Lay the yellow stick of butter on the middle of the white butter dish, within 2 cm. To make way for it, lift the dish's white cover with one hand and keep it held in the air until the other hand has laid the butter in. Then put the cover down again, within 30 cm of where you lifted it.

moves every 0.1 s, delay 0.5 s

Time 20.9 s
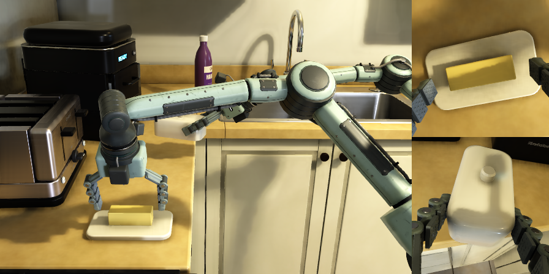C522 R493600522420554526531500595074e626563523 L463611434500594534600500500116e546551432

R489498446500494500500 L520488460
R488499447500494501500 L517491467
R488500447500494501500 L512494477
R488500447499494501500 L506496487e503494493
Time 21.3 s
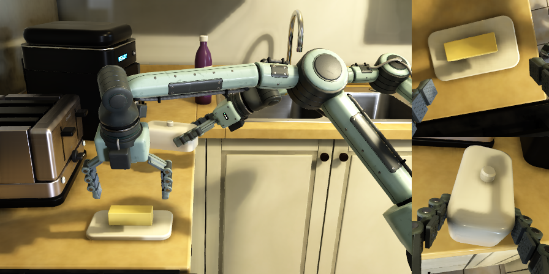C522 R487599500418554520524500597074e619561516 L467599422500594535600500500116e549544426

R489501447499494500500 L502499495
R489501447500494500500
R489501448500494501500 L500500500
R490501453500495501500
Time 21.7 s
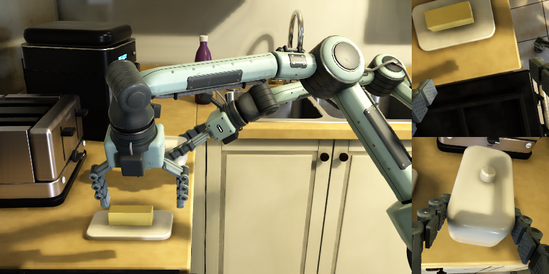C522 R482599476417555512515500599074e611560505 L475594406499594535600500500116e553538421

R492501462500496501500
R494501475500497501500
R497500487
R499499495
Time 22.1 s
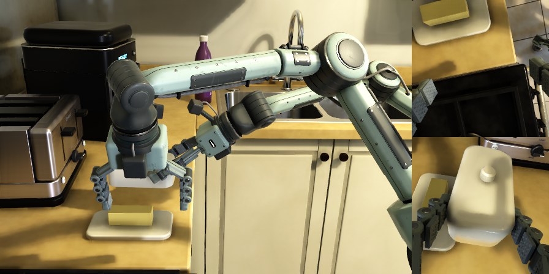C522 R476600449417555504505501600074e600562489 L476594404500594535600500500116e553536419

R500499498499499500500
hold
hold
R500503501
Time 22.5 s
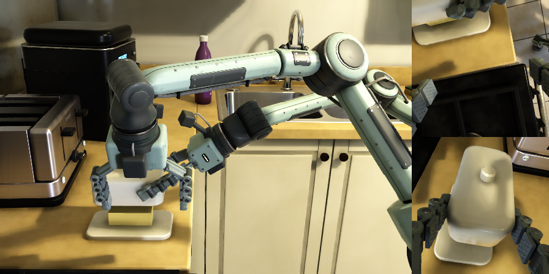C522 R473600437416555500501500600074e597564482 L476594404500594534600500500116e553536419

R501507501
R501513500501500501500
R500518500
R500521500
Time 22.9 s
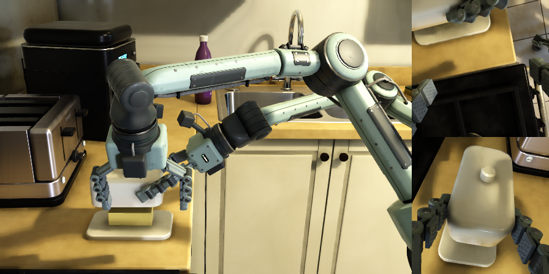C522 R473600436416555499500501600074e596565481 L476594404500594534600500500116e553536419

R501521500
R501517501
R501511500
R500505500
